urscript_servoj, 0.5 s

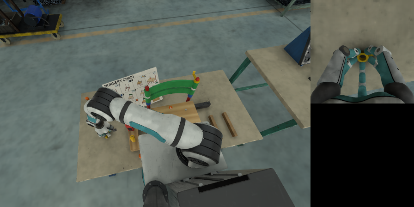R joints -57 77 77 -1 26 -41, 371 478 18, 1 0 -100, -15 99 0, 28, tips 0 -20 147, 21 -7 147, 14 19 147, -13 19 147, -20 -7 147. Torso joints 806. Base. Head -12 62. Camera 5 177 1032, 46 -10 -88, -21 -98 0
servoj([-0.9958, 1.3376, 1.3441, -0.0124, 0.4556, -0.7147])
rq_move(209)
set_thumb([0.000, -0.020, 0.147])
set_index([0.021, -0.007, 0.147])
set_middle([0.014, 0.019, 0.147])
set_ring([-0.013, 0.019, 0.147])
set_little([-0.020, -0.007, 0.147])
set_torso([0.806])
set_base([0.000, 0.000, 0.0000])
set_head([-0.2105, 1.0817])

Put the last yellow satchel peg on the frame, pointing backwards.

servoj([-0.9719, 1.1187, 1.5667, -0.0121, 0.4528, -0.5059])
rq_move(237)
set_thumb([0.000, -0.008, 0.143])
set_index([0.008, -0.003, 0.141])
set_middle([0.005, 0.007, 0.141])
set_ring([-0.004, 0.007, 0.140])
set_little([-0.009, -0.003, 0.141])
set_head([-0.2084, 1.0816])
